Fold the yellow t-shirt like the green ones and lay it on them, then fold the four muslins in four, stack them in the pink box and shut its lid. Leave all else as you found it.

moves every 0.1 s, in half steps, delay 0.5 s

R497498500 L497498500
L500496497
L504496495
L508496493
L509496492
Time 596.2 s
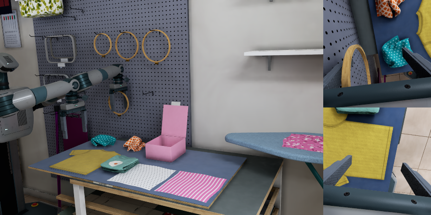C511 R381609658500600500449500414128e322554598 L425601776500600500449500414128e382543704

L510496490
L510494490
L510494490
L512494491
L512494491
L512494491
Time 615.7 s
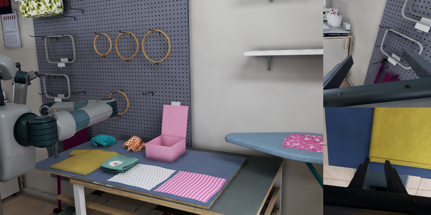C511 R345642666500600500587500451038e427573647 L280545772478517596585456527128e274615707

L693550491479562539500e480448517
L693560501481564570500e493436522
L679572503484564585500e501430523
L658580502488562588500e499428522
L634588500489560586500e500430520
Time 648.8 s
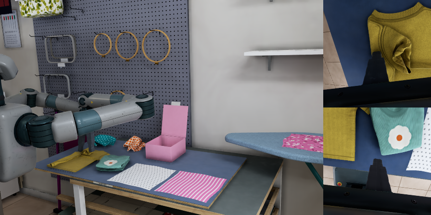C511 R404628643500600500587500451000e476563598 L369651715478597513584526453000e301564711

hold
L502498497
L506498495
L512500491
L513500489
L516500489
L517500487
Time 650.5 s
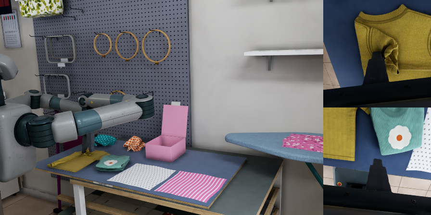C511 R404628643500600500587500451000e476563599 L375653711478597513584526453000e308566709

L526500482
L529500481
L529500481
L530500480
L530500480
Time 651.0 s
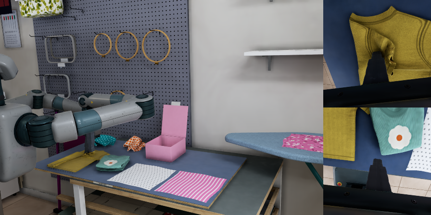C511 R404628643500600500587500451000e476563599 L380653709478597513584526453000e313566707

L530500480
L530500480
L529498481
L527498480
L525498483
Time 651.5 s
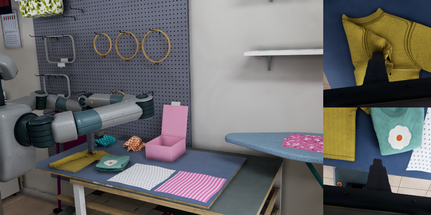C511 R404628643500600500587500451000e476563599 L386654705478597513584526453000e319567705

L521496485
L518492486e522494487
L516482485
L514472488
L511466488
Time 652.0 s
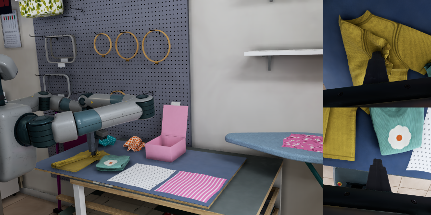C511 R404628643500600500587500451000e476563599 L391654702478597513584526453000e325568702

L508462489
L503464490
L499466492
L495468494
L495470494
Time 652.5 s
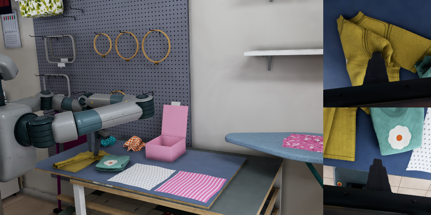C511 R404628643500600500587500451000e476563599 L396653699478597513584526453000e329567699

L493472492
L492472491
L489474492
L488474493
L486476492
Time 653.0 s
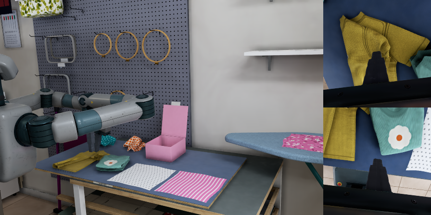C511 R404628643500600500587500451000e476563599 L397646697478597513584526453000e329563699

L486476492
L483478493
L485478494
L484480495
L485480494
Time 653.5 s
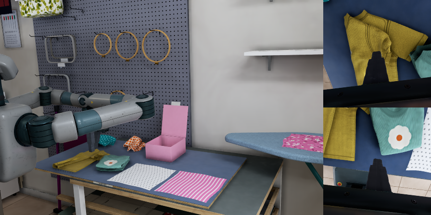C511 R404628643500600500587500451000e476563599 L396641696478597513584526453000e328560699

L482482494
L484484495
hold
L491492498
hold
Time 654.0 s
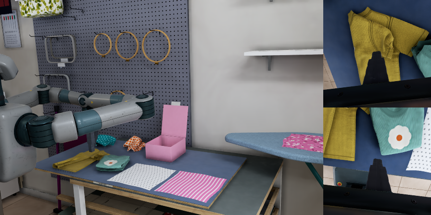C511 R404628643500600500587500451000e476563599 L393637695478597513584526453000e326558700

hold
hold
R479498505 L500500500500500497510
R462500512500500500510e480494537 L504500501498500496508
R444502518500500500507e468492556 L506500502496502495500
